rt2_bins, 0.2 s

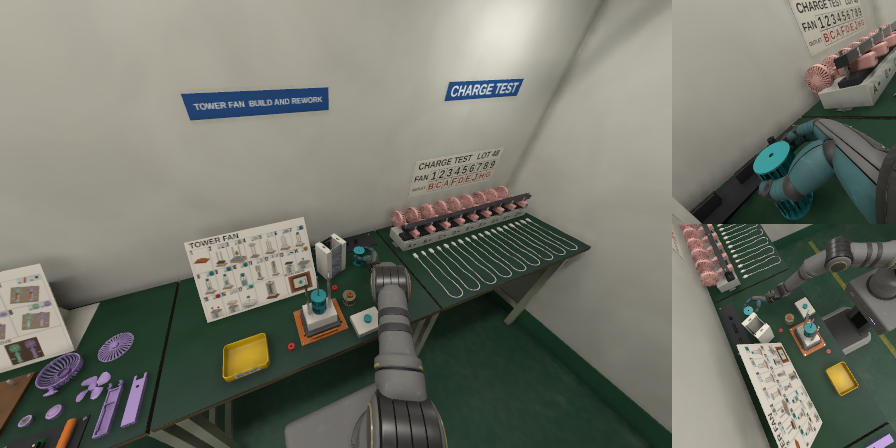R 669 -238 58, 83 48 -28, 50 -86 0, 46, tips 13 10 104, 20 68 105, 6 69 105. Base. Camera 21 127 776, 75 -29 -60, -36 -93 0

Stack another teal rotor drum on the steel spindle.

0 128 128 135 128 128 128 159 128 130 128 128 126 128 128 126 128 128 128 128
